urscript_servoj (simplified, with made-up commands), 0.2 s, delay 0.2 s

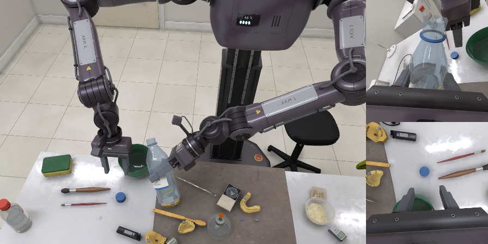R joints 69 79 -98 101 -48 -12 -72, 446 -408 103, 24 3 -97, -2 -100 -4, 53. L joints 72 0 -115 79 3 -24 -141, 495 -271 179, 45 -76 -47, -75 -3 -66, 57. Torso joints 803. Camera 939 -147 913, -66 -7 -75, -10 100 0
right: servoj([1.2055, 1.3803, -1.7136, 1.7632, -0.8374, -0.2106, -1.2487])
right: rq_move(132)
left: servoj([1.2617, 0.0035, -2.0039, 1.3749, 0.0449, -0.4152, -2.4650])
left: rq_move(124)
set_torso([0.803])

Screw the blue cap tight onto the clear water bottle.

right: servoj([1.2335, 1.0192, -1.7192, 1.3359, -1.0899, -0.0783, -1.2955])
left: servoj([1.2636, 0.0047, -2.0052, 1.3835, 0.0469, -0.4237, -2.4678])
left: rq_move(134)
